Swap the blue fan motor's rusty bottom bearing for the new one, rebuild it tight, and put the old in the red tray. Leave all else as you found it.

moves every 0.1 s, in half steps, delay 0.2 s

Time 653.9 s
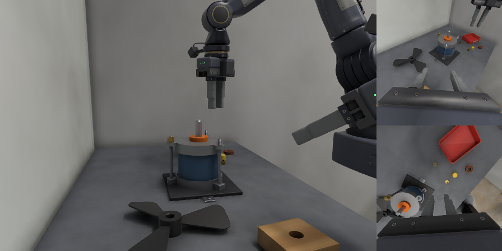C509 R520519441500600500554500584025e584415451 L544521357435553555565500576056e627441283

R513584514502416499500
R507592506500422500500
R503584501500432500500
R503566501500446500500
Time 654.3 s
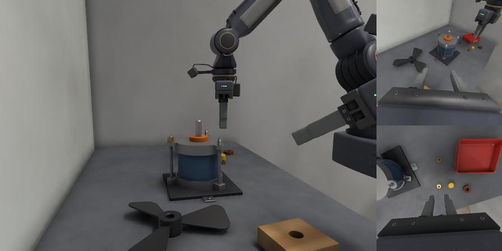C509 R524537445500600500495500600025e575419452 L544521357435553555565500576056e627441283

R501544502500464500500
R502532499500474500500
R502522499501482502500
R502512499501490502500
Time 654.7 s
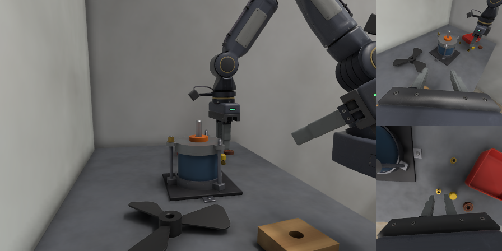C509 R524548445500600500464500593025e567425452 L544521357435553555565500576056e627441283

hold
hold
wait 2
R503506501500514500500
R503514501498530501500
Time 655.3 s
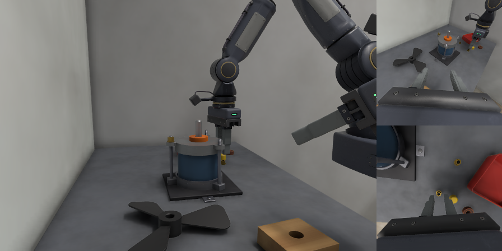C509 R524550445500600501460499592025e566425452 L544521357435553555565500576056e627441283

R502516499498534501500
R502514499500530500500
R502514499500518500500
R502514499500508500500
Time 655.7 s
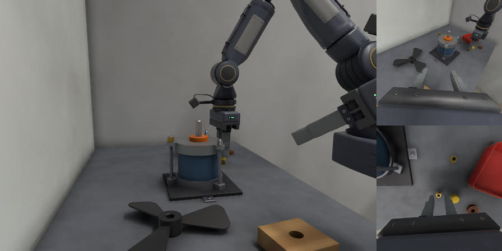C509 R524553445500600500479500598025e563427450 L544521357435553555565500576056e627441283

R501514502
R503514501
R502510499
hold
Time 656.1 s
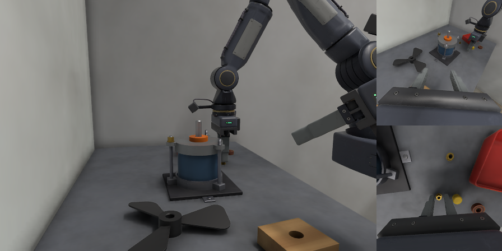C509 R524557445500600500485500599025e560429449 L544521357435553555565500576056e627441283

hold
hold
hold
R503498501500500500476
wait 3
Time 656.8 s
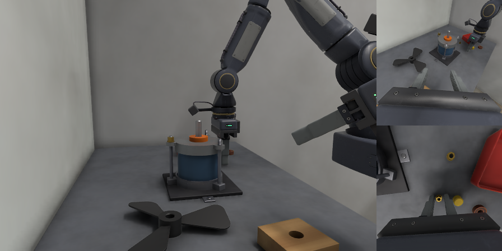C509 R524558445500600500485500599025e560429449 L544521357435553555565500576056e627441283

hold
hold
hold
hold
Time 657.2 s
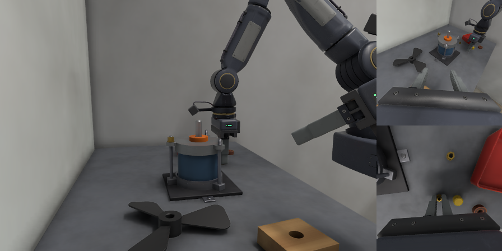C509 R524558445500600500485500599012e560429449 L544521357435553555565500576056e627441283

hold
hold
R501498497
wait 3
R501472502500486500500
R501444502500468500500
R502422499500444500500
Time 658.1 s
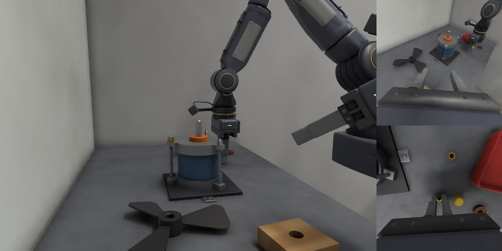C509 R524557445500600500484500599012e562428450 L544521357435553555565500576056e627441283

R504414498500422500500
R501410497500412500500
R500414496500410500500
R500426485500410500500
